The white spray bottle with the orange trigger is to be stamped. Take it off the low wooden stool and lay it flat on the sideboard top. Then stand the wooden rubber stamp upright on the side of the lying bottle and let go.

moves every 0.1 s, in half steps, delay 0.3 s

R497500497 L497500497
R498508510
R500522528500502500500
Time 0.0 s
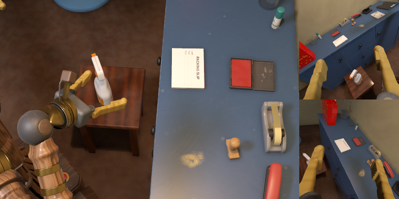C564 R471755381560547564574496433100e448775286 L403772467583540461454509412100e281761498

R503542548
R502558565500504500500
R503574581502504501500
R500590592502506501496
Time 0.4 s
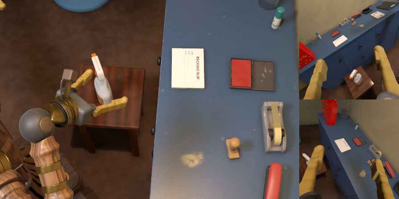C564 R472758384561547564574496433100e448775286 L403772467583540461454508412100e281761498

R498600600503506499500
R493606600503506499491
R489610599502506501500
R486614597502508501493
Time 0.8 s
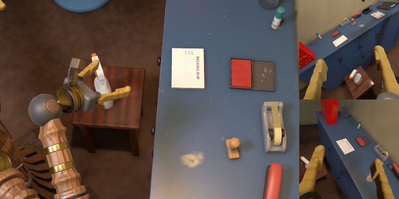C564 R473771399563547562572497430096e452771292 L403772467583540461454508412100e281761498

R481616593502508501500e550488646
R475618591503508499492e549504656
R473620586503508499500e542522662
R468622582502510501493e532536667
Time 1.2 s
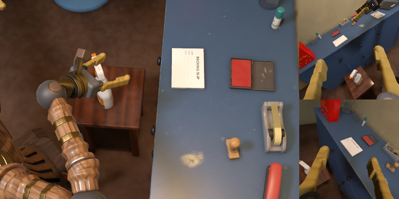C564 R473791416566547559568497427082e459764308 L403772467583540461454509412100e281761498

R463624578502510501500
R458626574502510501492
R454626568503508499500
R450628562503508499493
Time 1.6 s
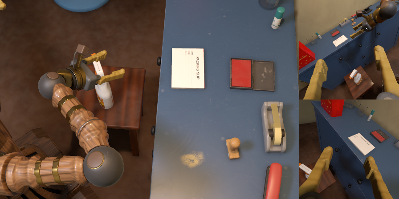C564 R469812431569547556564498423068e466765333 L403772467583540461454509412100e281761498

R446628556502508501500
R442630550502508501493
R438630544502508501500
R435630539502508501496
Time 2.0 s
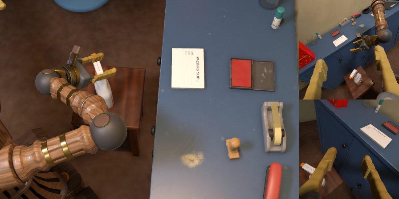C564 R462834444572546552559498420054e467776360 L403772467583540461454508412100e281761498

R431630533502508501500
R430630526500508500500
R429630522500506500500
R429632517500504500500
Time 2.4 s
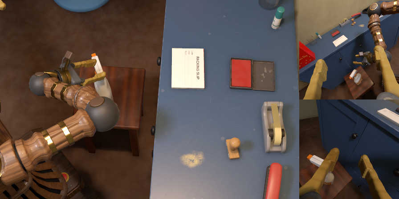C564 R451857452575546549555499416044e461793380 L403772467583540461454508412100e281761498

R436626516502504501500
R446620513
R467598513
R490570513
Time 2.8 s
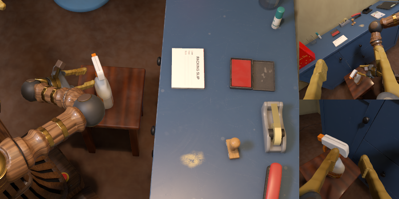C564 R440881456577545546551499414044e449813392 L403772467583540461454508412100e281761498

R505542510
hold
hold
hold
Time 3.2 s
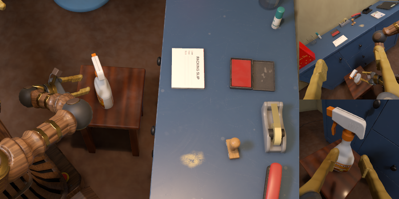C564 R435897459577545545550500414044e438827395 L403772467583540461454508412100e281761498

hold
hold
hold
R497496497
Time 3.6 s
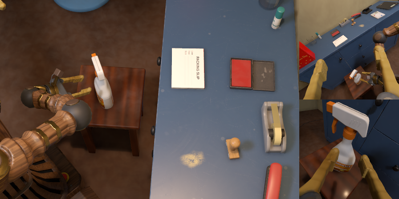C564 R435898460577545545551500414044e438828395 L403772467583540461454508412100e281761498

hold
hold
hold
R507500509500498500500
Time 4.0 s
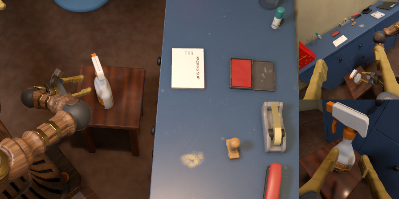C564 R435898460577545545551500414044e438828395 L403772467583540461454508412100e281761498

R517502522
R534506533498496499500
R547508540498496499500
R551506539500496500500
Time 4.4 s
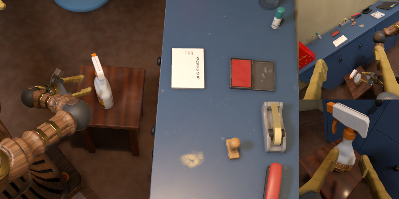C564 R437899461577545546551500414044e438828395 L403772467583540461454508412100e281761498

R551506535
R541504527
R531502519
R518500509
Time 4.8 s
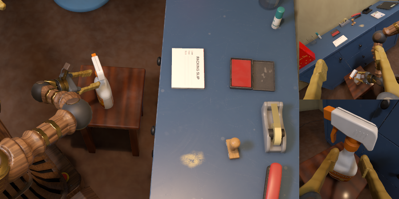C564 R444900467576545547553500415044e438827396 L403772467583540461454508412100e281761498

hold
hold
R498498499500500500476
hold
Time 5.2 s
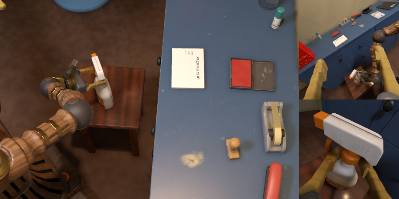C564 R449901471576545547553500415044e438827396 L403772467583540461454508412100e281761498

hold
hold
hold
hold
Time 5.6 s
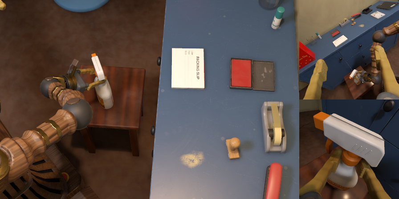C564 R450901471576546547553500415029e438827396 L403772467583540461454508412100e281761498

hold
hold
hold
R498500495
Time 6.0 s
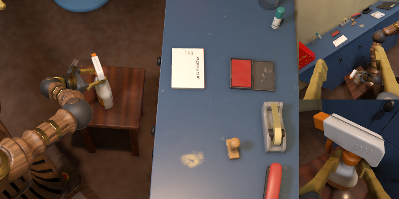C564 R450901471576546547553500415029e438827396 L403772467583540461454508412100e281761498

hold
hold
R500482496e500490504
R500462496
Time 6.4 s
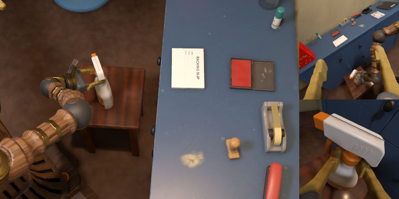C564 R450901471576545547553500415029e438827396 L403772467583540461454508412100e281761498

R503432493
R505408491
R510384480
R520370471
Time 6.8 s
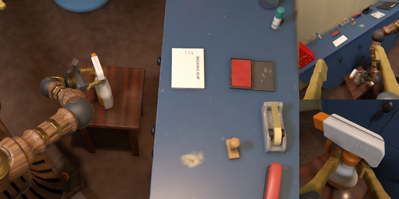C564 R450898470575546547553500415029e439825396 L403772467583540461454508412100e281761498

R526360461
R532360452
R536360445501504498500
R541364439501508498500
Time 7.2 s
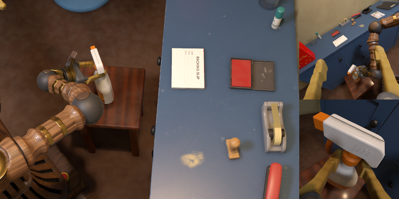C564 R452879467575546547553500415029e448813393 L403772467583540461454508412100e281761498

R545368434501512496500
R549372429503514497500e537420433
R551376423503516499500
R552376422503518499500
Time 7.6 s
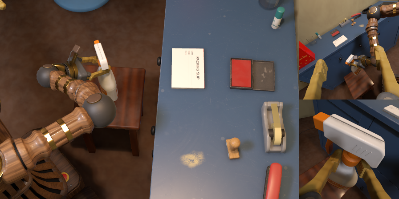C564 R458857457576547545551499414029e458796384 L403772467583540461454508412100e281761498

R553380418501518498500
R554382416501518498500
R556384412501518498500
R556386410503518499500
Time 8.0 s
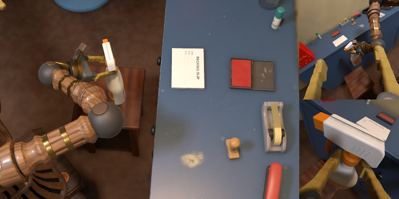C564 R467837444580546538543500410029e464782370 L403772467583540461454508412100e281761498

R556388410503518499500
R555388408503516499500
R555390408501514498500
R557392404501512498500
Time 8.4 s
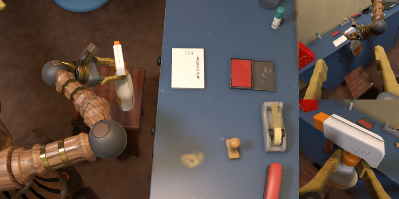C564 R477818430584546530534499406029e467771353 L403772467583540461454508412100e281761498

R561404404
R563418404
R561442410
R554466422
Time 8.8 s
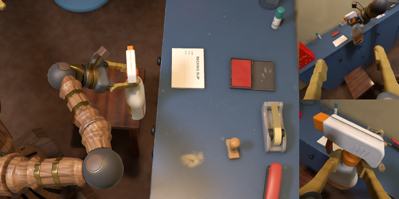C564 R487801414586546523527499404029e466765332 L403772467583540461454508412100e281761498

R539492444
R525506464
R509508482
hold
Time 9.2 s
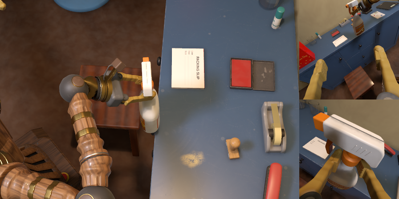C564 R498792399586546523526499403029e462768311 L403772467583540461454508412100e281761498

R497498497
hold
hold
hold
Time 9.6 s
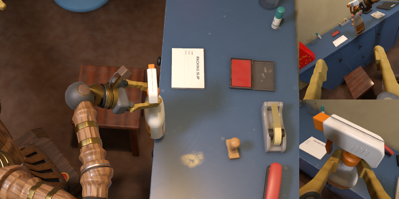C564 R501794396586545523526500403029e461771306 L403772467583540461454508412100e281761498

hold
hold
R494492498
hold
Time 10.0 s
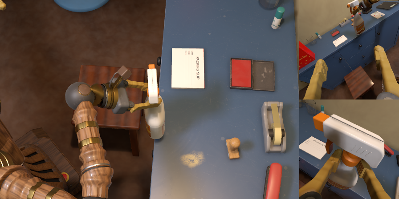C564 R501794396586545523526500403029e461771306 L403772467583540461454508412100e281761498

hold
hold
hold
R496496499
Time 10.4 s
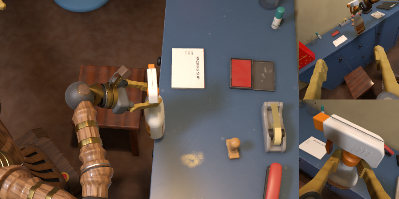C564 R500794396586546523526500403029e461771306 L403772467583540461454508412100e281761498

R496500500503500499500
R496506500
R494508498
R494508498
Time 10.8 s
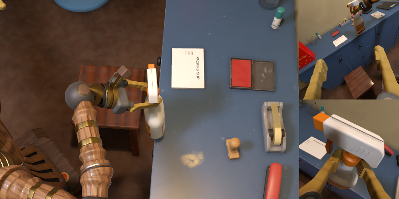C564 R501794396586545523526500403029e461771306 L403772467583540461454508412100e281761498

R494506498
R494506498
R494506498
R495508496
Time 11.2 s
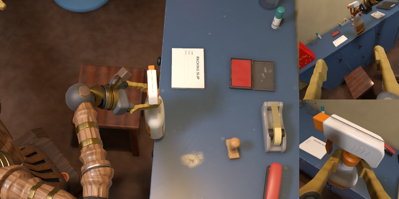C564 R500796396586545523526500403029e461772306 L403772467583540461454508412100e281761498

R496508499
R496508499
R496506499
R494506498
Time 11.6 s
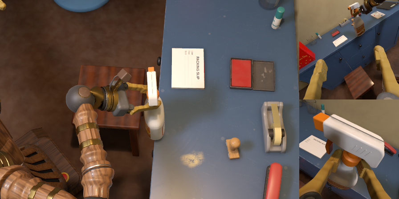C564 R500798396586545523526500403029e461773306 L403772467583540461454508412100e281761498

R495506496
R495508496
R497510497
R497496497 L497500497
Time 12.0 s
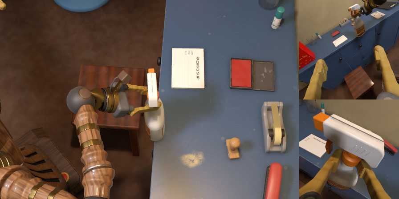C564 R500800396586545523526500403029e461773307 L403772467583540461454508412100e281761498

hold
hold
hold
hold
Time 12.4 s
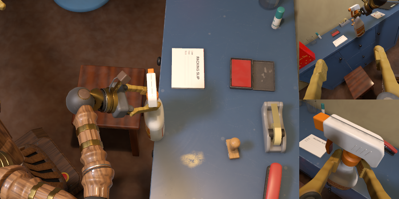C564 R500800396587544523526500403029e461773307 L403772467583540461454508412100e281761498

hold
R522496500500500511500
R550498504500500522500
R581502506500502532500
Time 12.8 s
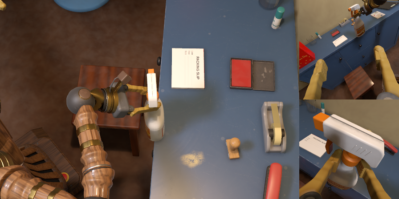C564 R500800396586545523526500403029e461773306 L403772467583540461454508412100e281761498

R602510508500502539500
R615524508501502541500
R621538509501502541500
R619556510503502537500
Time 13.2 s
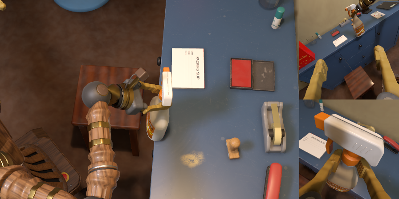C564 R510801397579557523525504403029e461773307 L403772467583540461454509412100e281761498

R612570509504504534500
R604582508504506527500
R594592507504508523500
R580598503504508519500
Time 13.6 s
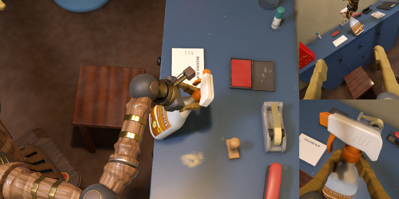C564 R531808399562575522522511403029e464772313 L403772467583540461454509412100e281761498

R566602502502510516500
R549600500502510511500
R534594500502510507500
R520576499
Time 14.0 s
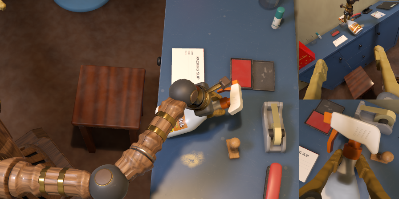C564 R548824400551583522515516402026e468776326 L403772467583540461454508412100e281761498

R510558497500506500500
R501532496
hold
hold
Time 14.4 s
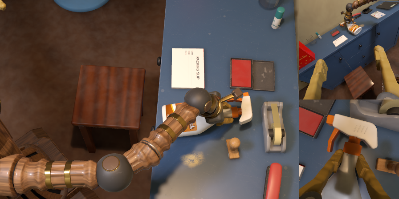C564 R555840401548585520509518402025e470783336 L403772467583540461454508412100e281761498

hold
R493504497
R493510497
R493514497
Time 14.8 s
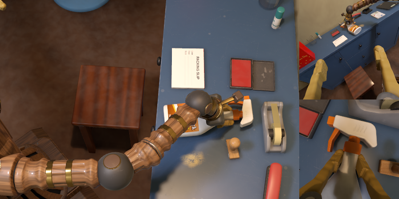C564 R556843401549585519508518402024e471785337 L403772467583540461454508412100e281761498

R491510495
R491504495
hold
hold
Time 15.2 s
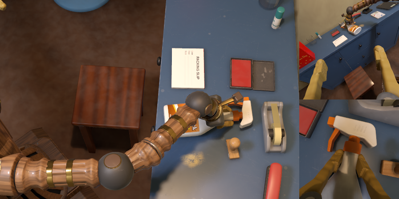C564 R556845401548585519508517402024e471786338 L403772467583540461454508412100e281761498

hold
R493496497500500500514
hold
hold
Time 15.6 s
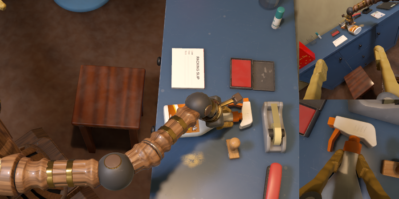C564 R556846401548585519508517402024e471786338 L403772467583540461454508412100e281761498

R493500495
R491496495
R484482492
R473462485
R463432473496496499500
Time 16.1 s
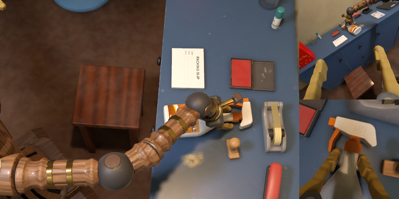C564 R556846401548585519508518402038e471786338 L403772467583540461454508412100e281761498

R457410455493494497515e496472471
R461400429484488496500e493474458
R471400405478486496522e491474458
R487416390477486498500
